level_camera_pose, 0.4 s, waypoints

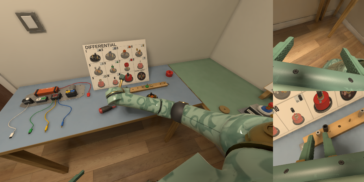R -90 455 469, 1 57 82, 100 1 -2, 20. L -211 626 40, 45 52 73, 88 -9 -47, 110. Base. Camera 1324, 0 71 71, 100 0 0
R478614367501557582600501498020 L447656260545552573588491453110 B500500500

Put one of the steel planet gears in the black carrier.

R477619375500557582600501499020
